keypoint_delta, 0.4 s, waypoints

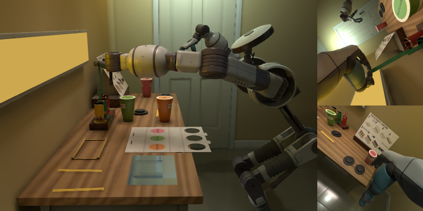R 213 248 2285, 0 100 0, -98 0 -18, 119, tips 21 -14 152, 30 130 154, 6 130 155. L -315 182 1613, -82 6 57, -57 4 -82, 0, tips 24 -44 134, 28 -69 135, 9 -55 80. Base. Camera 1359, 0 25 97, 100 1 0

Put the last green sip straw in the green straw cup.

R500500500499500500499500499t500500500i500500500m500500500 L480592496525520531530519527t501497498i500503499m500500500 B500500500
